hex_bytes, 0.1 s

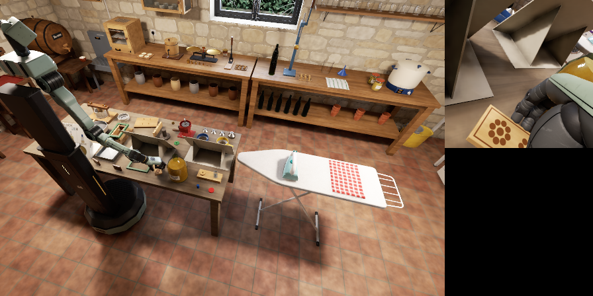R -496 1388 1096, 1 100 0, 93 -1 37, 53, tips 20 15 149, 30 87 150, 8 87 150, -14 50 68. Base. Camera 1447, 2 72 69, 100 -3 0

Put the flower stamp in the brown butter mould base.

80F7ED76780A8297E4AB7800800800800800800800800800800800800800800800
